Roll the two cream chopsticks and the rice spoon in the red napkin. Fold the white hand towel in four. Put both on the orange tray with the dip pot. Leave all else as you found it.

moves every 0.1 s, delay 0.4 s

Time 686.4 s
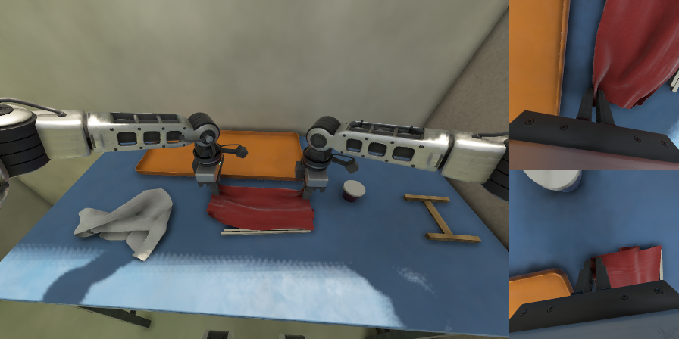C545 R537617335500600500494500400008e591546291 L470617340500600500494500400008e413540301

R500479494 L500479494
R500475494 L500476494
R500470495e507483498 L500471495
R500467496e505482499 L500467496
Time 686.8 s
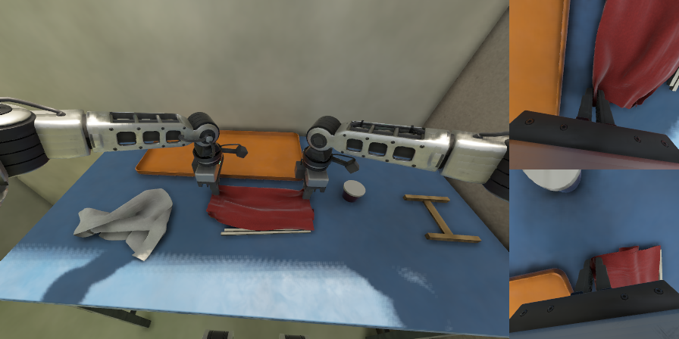C545 R536616335500600500494500400008e591545291 L470616339500600500494500400008e412540301

R500466497e504483499 L500465497
R499466497 L500465497
R499465497 L500465497
R500469499 L500469500
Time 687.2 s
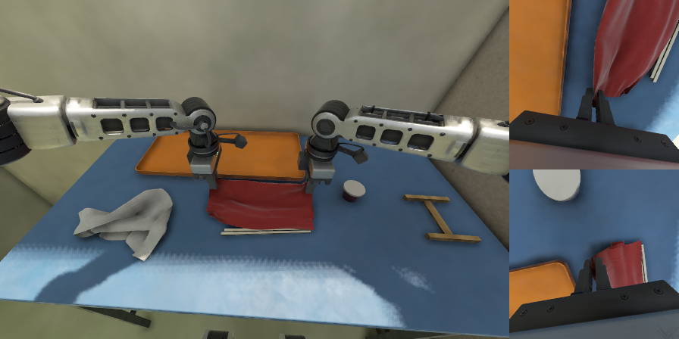C545 R537603332500600500493500400008e594538290 L470603337500600500494500400008e409533300

R501488510500500501500 L500488510
R501509522 L501509521
R501525529 L502526529
R501532531 L502533532
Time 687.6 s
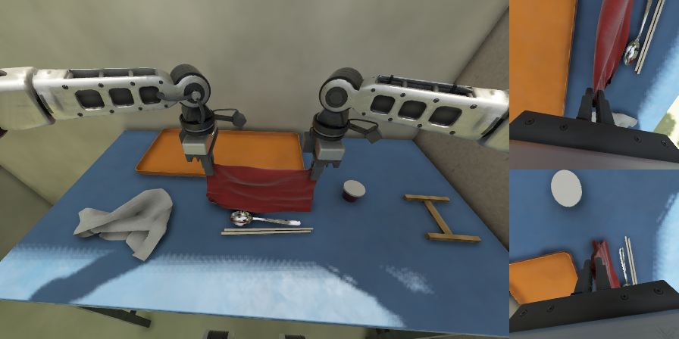C545 R536589331500600500494500400008e595533290 L470589336500600500494500400008e408527299

R502535533 L502534532
R502534533e477512510 L502534532
R502531529 L502532529e528515509
R502527524 L501528524e526513507
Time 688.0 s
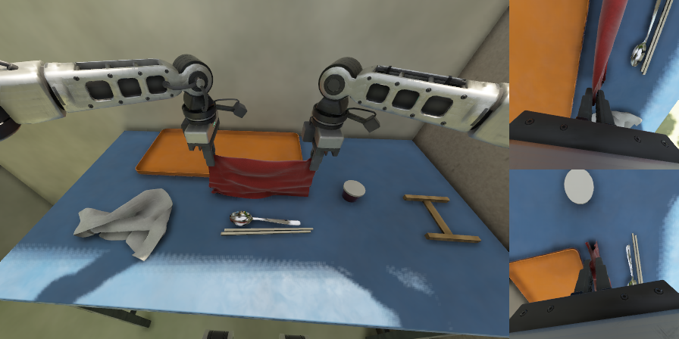C545 R537593341499600499494499400008e589536293 L470593345500600500494500400008e415531302

R501521516 L501520516e517512503
R500515508 L500515508
R500507504 L500507504
hold
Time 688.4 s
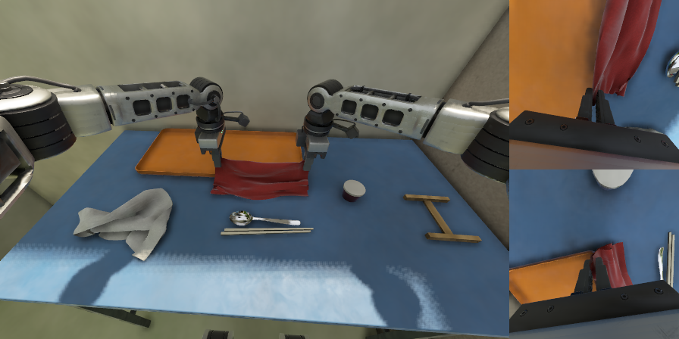C545 R538605353499600499494499400008e581540296 L471605357500600499494499400008e423537305

L500500500
hold
hold
hold
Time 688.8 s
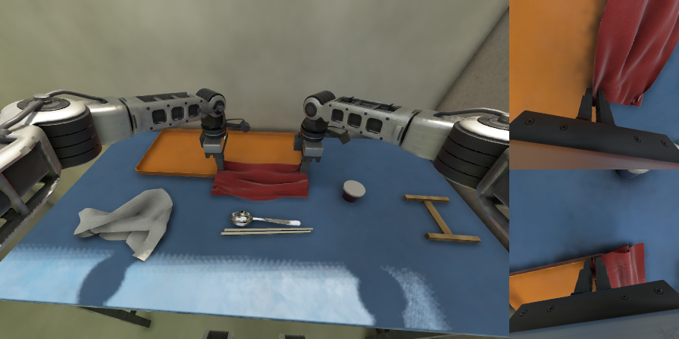C545 R538612358499600500494500400008e576544298 L471612362500600500494500400008e429541306

R500499500500500500520 L500499500500500500514
R500497500 L500497500
R500494500 L500492500
R500489498 L501487499
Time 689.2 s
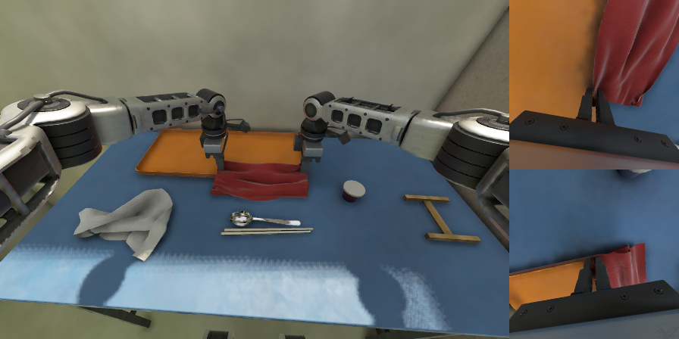C545 R538612358499600500494500400008e576544298 L471612362500600500494500400008e429541306

R502480492 L507479490
R504473484 L515474478501501499500
R508481472500499500500 L522481467502501497500
R511494461500498500500 L527494459501501496500
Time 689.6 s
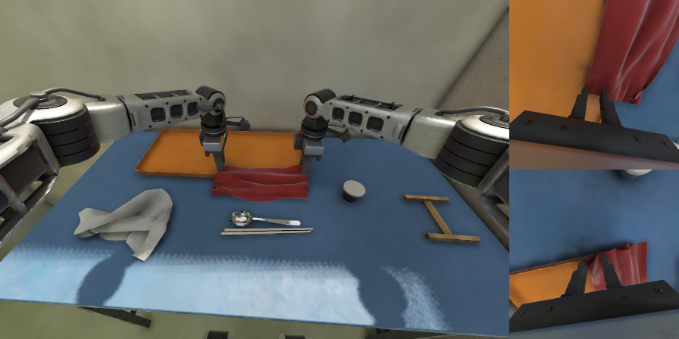C545 R538609357499600500494500400028e577542298 L471609362500600500494500400022e428539306

R512502456500498500500 L530501456501501496500
R512503455499498500500 L530502456501500496500
R511504456499498500500 L529502455501500496500
R511504456499498500500e526498479 L529503455501501496500
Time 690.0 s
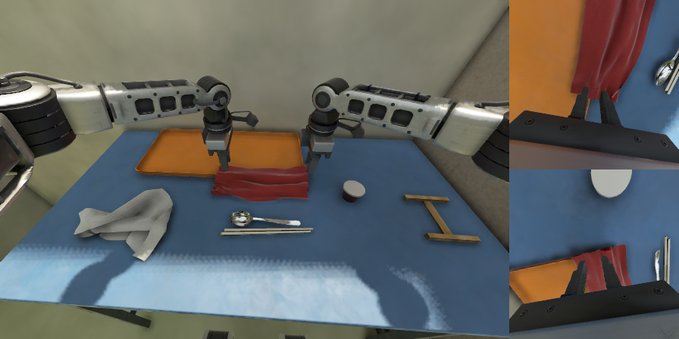C545 R541602346500600501495501400028e590539293 L480601348504600502492503400022e421534305

R512504455499498500500e526496477 L530504456501501495500
R512503457500498500500 L528506458501501495500
R510503464 L520514470501501497500
R507503472499499500500 L510519484e509507502
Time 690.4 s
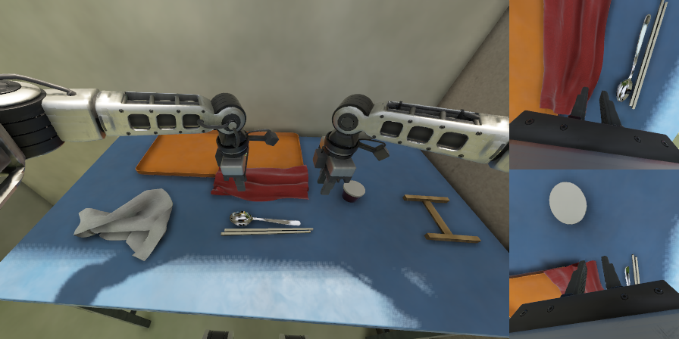C545 R546603326500600500498500400028e603539283 L493602328510599505492506400022e420535304

R503502484 L504514494
L501505499
hold
hold
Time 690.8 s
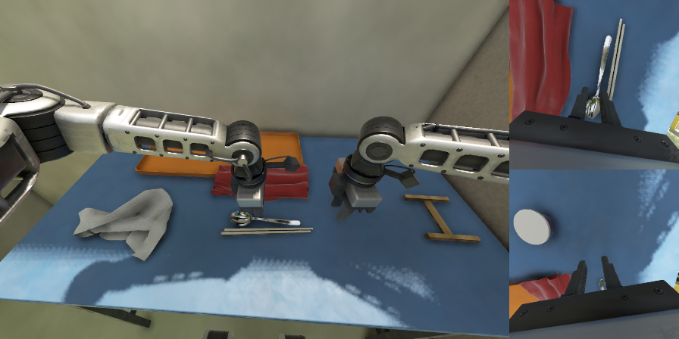C545 R550604311500600501500501400028e611538275 L502607316514599506491508401022e423537305

hold
L500499500
hold
L500499501
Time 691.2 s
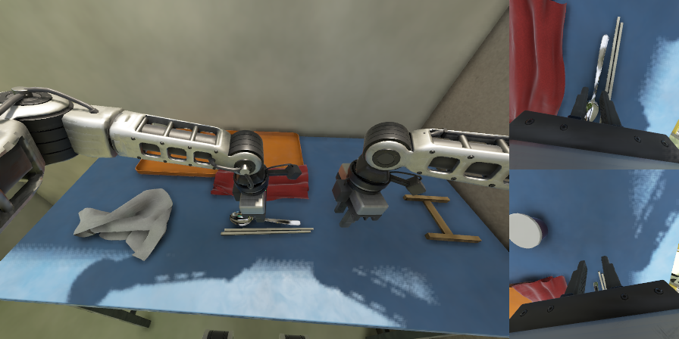C545 R551604309500600500500500400028e613538273 L502609315514599506491507401022e425538305

hold
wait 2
L499503499500499500496
L498508499500498500500
L497512500500498500500
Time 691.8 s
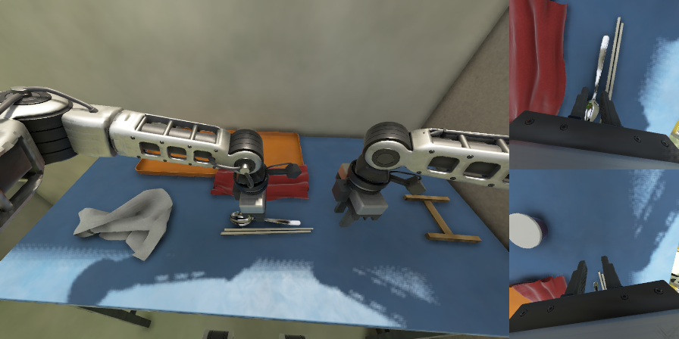C545 R550604309500600500500500400028e613538273 L502609315514599506491507401022e424538305

L498514501
L500513500499499500500
L501510499
L500505500
hold
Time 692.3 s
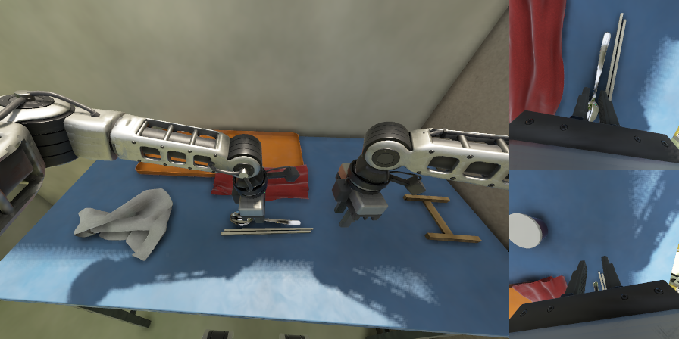C545 R550604309500600500501500400028e613538273 L501612315514599506493507400018e424540305

L500500500
hold
hold
hold
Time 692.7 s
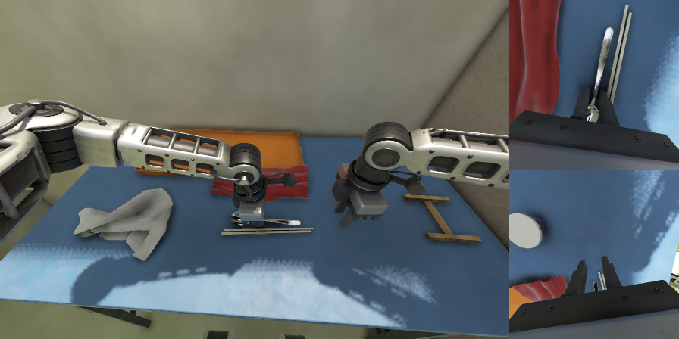C545 R550604309500600500501500400028e613538273 L502616315514599506494507400018e425542305

hold
L500501500
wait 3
L500500500501501500482
L500500500501502500500
L500500500500501500500
L500500500500499500500
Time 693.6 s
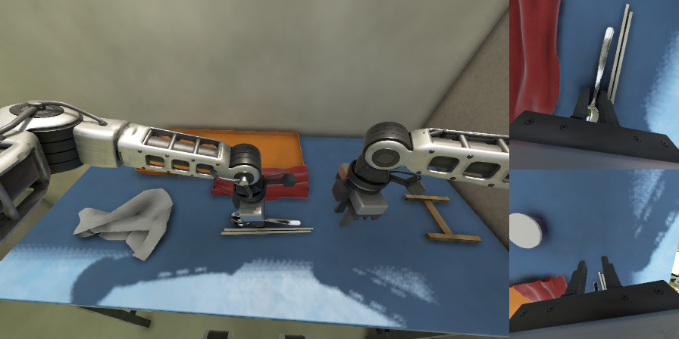C545 R550604309500600500501500400028e613538273 L502616315514599506494507400018e425542305

L500500500500498500500
hold
hold
L500492500
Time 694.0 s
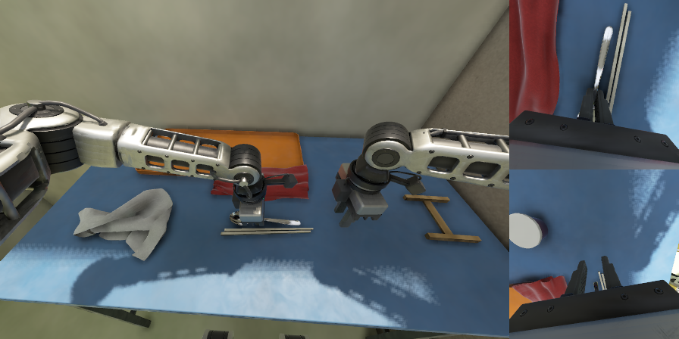C545 R550604309500600500500500400028e613538273 L502616315514599506493507401005e425542305

L499483500
L492472504
L484465510
R500500500 L473474519499500500500
